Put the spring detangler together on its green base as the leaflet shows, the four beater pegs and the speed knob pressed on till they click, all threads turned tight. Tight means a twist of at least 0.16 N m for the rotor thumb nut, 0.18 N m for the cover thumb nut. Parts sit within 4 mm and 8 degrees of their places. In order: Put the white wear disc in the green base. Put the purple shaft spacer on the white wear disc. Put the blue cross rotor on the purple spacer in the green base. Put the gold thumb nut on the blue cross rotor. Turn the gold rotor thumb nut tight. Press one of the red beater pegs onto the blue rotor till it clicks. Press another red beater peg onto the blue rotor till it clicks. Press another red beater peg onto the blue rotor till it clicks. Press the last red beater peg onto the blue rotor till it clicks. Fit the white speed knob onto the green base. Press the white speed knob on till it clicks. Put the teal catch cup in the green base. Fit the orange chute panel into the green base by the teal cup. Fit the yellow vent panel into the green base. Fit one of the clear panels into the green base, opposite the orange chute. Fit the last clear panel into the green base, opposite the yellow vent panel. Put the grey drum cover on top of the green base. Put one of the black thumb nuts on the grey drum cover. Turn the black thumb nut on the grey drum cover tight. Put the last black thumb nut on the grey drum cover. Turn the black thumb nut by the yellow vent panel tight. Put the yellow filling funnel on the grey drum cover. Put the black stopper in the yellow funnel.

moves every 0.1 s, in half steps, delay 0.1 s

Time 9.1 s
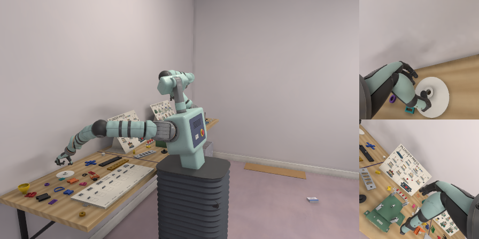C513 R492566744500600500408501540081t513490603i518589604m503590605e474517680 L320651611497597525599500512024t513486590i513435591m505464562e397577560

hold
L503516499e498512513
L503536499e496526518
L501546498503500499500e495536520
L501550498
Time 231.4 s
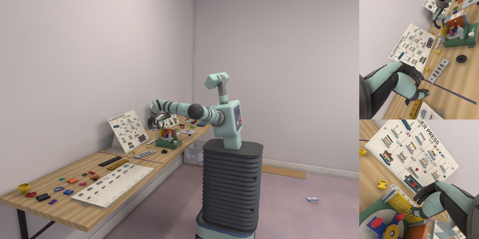C513 R458627761496600501407496537016t513525605i520553605m505553605e536607799 L452603659500600500562501422023t512478605i520443605m506443605e521560592

R513474564498500499500
R517492582
R520502595
R520508599499502497500
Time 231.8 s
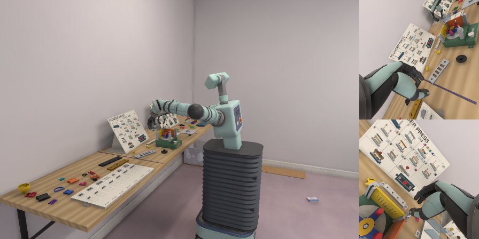C513 R461621777497600501407497537021t512522605i520556605m505556605e543605811 L452603659500600500562501422023t512478605i520443605m506443605e521560592

R521506602
R520506604
R520508604501500498500
R520508604
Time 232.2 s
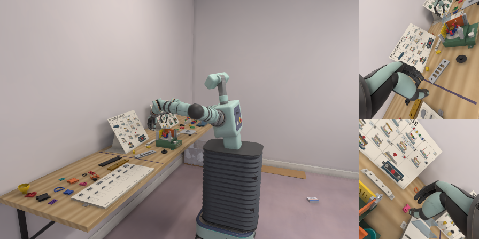C513 R465623799498600500407498537022t512522605i520556605m505556605e553606820 L452603659500600500562501422023t512478605i520443605m506443605e521560592

R521508602500502500500
R519516597498502499500
R517528587
R515548568501502498500
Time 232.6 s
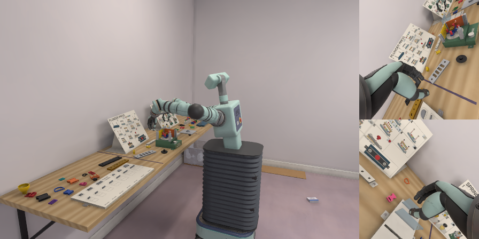C513 R468626819499600499407500538022t512522605i520556605m505556605e559606825 L452603659500600500562501422023t512478605i520443605m506443605e521560592

R512568548
R507574526
R504568509
R504552502
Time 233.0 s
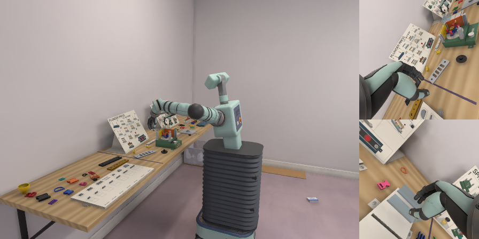C513 R470640830500600499408501538022t512522605i520556605m505556605e564611826 L452603659500600500562500422023t512478605i520443605m506443605e521560592

R503534499
R501516498
hold
hold
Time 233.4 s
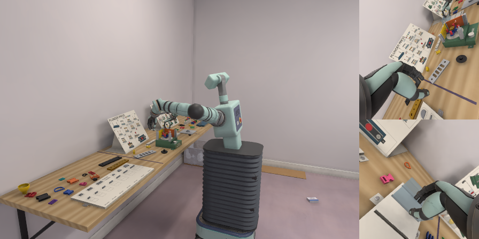C513 R470649830500600500408500538022t512522605i520556605m505556605e565615825 L452603659500600500562500422023t512478605i520443605m506443605e521560592

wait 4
R503496499
hold
hold
R500498500500502500500
Rt500504500i500498500m500497500
R500496500t500506500i500496500m500495500
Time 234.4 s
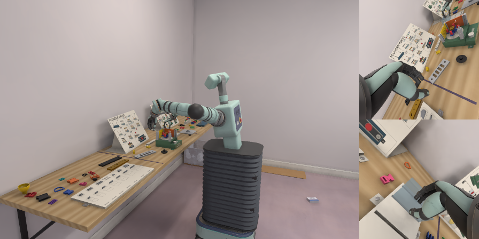C513 R470649830500600500408500539022t512522605i520556605m505556605e565615825 L452603659500600500562500422023t512478605i520443605m506443605e521560592

Rt500506500i500496500m500495500
R502496501t500506500i500496500m500495500
Rt500505500i500495500m500495500
Rt500505500m500495500
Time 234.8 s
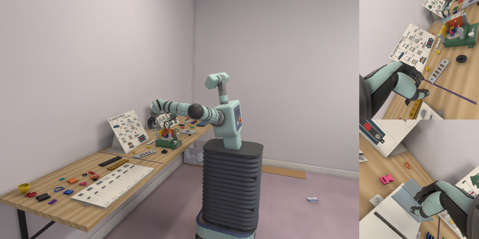C513 R469649830500600500408500539011t513528605i520552605m505551605e565615824 L452603659500600500562500422023t512478605i520443605m506443605e521560592

Rt500505500i500495500m500494500
Rt500505500i500495500m500494500
Rt500501499i500495500m500499499
Ri500495500m500500499
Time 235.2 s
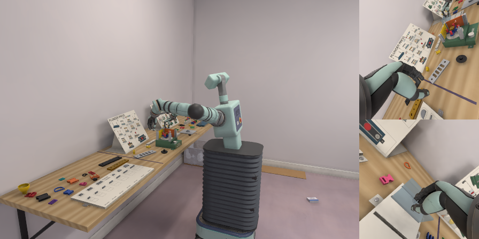C513 R469649830500600500408500539002t513532605i520547605m505546606e565615824 L452603659500600500562500422023t512478605i520443605m506443605e521560592

Rt501507498i499499499m500496498
Rt501512496i499498498m499494498
Rt501515495i499497497m499493497
Ri499495498
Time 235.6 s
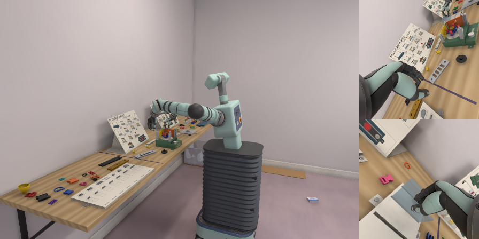C513 R469649830500600500408500539000t513533605i520546605m505545606e565615824 L452603659500600500562500422023t512478605i520443605m506443605e521560592

Rt501513496
hold
hold
hold
R504484500
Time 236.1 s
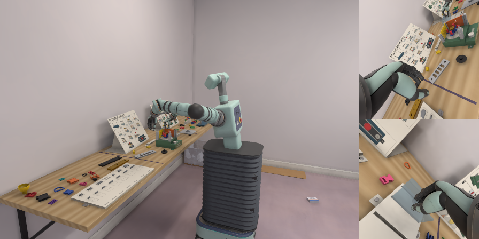C513 R469649830500600500408500539000t512534605i520546605m505545606e565615824 L452603659500600500562500422023t512478605i520443605m506443605e521560592

R504468500
R502448501
R501432498
R501424489500496500500
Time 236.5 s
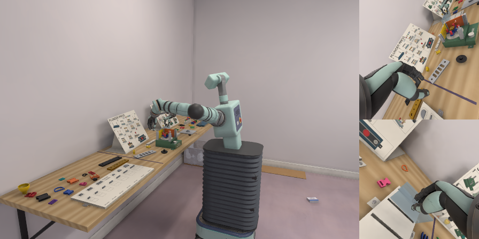C513 R470641830500600500408500539000t512534605i520546605m505545606e564613825 L452603659500600500562500422023t512478605i520443605m506443605e521560592

R501422480500490500500
R502434461499480502500
R502448443499472502500
R501460436500466500500
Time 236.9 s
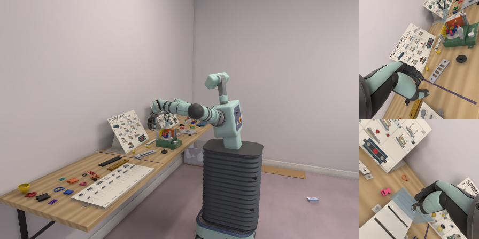C513 R469626824499600500404499529000t512534605i520546605m505545606e562606827 L452603659500600500562500422023t512478605i520443605m506443605e521560592

R500468433500464500500
R499472430500464500500
R500472428499464502500
R501470431497464501500
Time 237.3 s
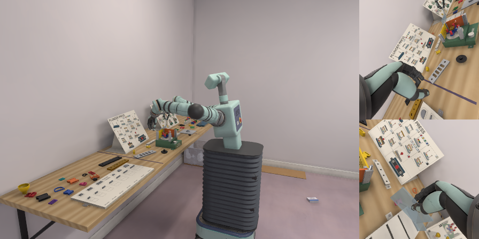C513 R469620809499600500400499502000t512534605i520546605m505545606e559604826 L452603659500600500562500422023t512478605i520443605m506443605e521560592

R501470431497464501500
R499472430499464502500
R501472431500464500500
R501470431498464499500
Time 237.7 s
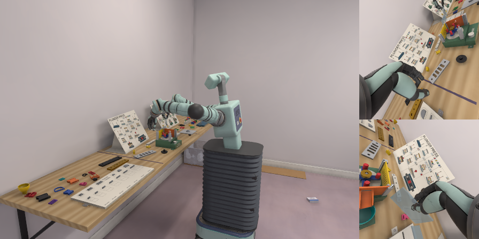C513 R468614793498600500403498475000t512534605i520546605m505545606e554603823 L452603659500600500562500422023t512478605i520443605m506443605e521560592

R501470431497464501500
R501470431499464502500
R501470431499464502500
R500472433497464501500
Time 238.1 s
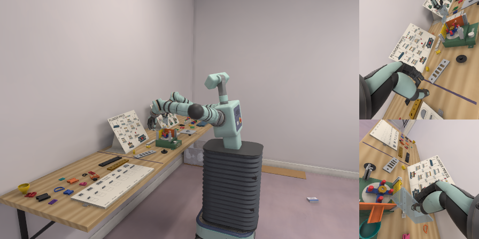C513 R468608778498600499414498450000t512534605i520546605m505545606e548600818 L452603659500600500562500422023t512478605i520443605m506443605e521560592

R500472433497464501500
R501470431499464502500
R501470431499464502500
R501472431498466499500
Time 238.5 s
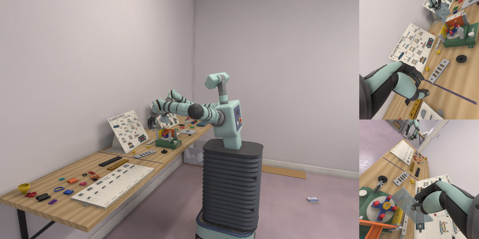C513 R467602762498600498431497428000t512534605i520546605m505545606e540596811 L452603659500600500562500422023t512478605i520443605m506443605e521560592

R501476431498466499500
R500490433499464502500
R500508437499466502500e473508446
R503532454499476502500
